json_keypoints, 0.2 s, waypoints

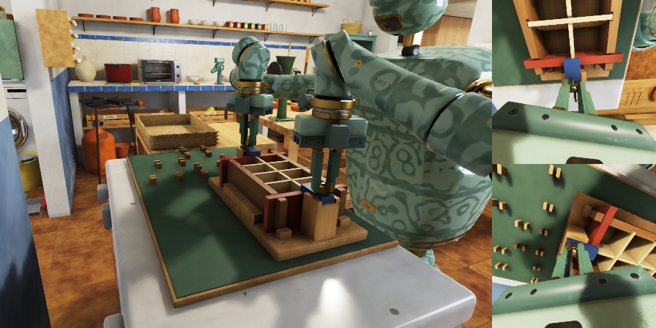R 457 -137 134, -1 1 -100, -61 79 1, 16. L 428 177 133, 0 1 -100, -98 21 0, 16. Base. Camera 740 632 347, -32 -89 -32, -94 33 4
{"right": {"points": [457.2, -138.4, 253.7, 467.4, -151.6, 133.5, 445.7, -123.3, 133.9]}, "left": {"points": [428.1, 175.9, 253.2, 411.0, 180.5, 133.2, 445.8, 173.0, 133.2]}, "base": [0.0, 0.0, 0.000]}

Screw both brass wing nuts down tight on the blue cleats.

{"right": {"points": [458.0, -138.5, 254.2, 463.3, -145.5, 134.1, 451.1, -129.6, 134.3]}, "left": {"points": [429.8, 176.7, 252.7, 420.3, 180.6, 132.7, 439.9, 176.5, 132.7]}}
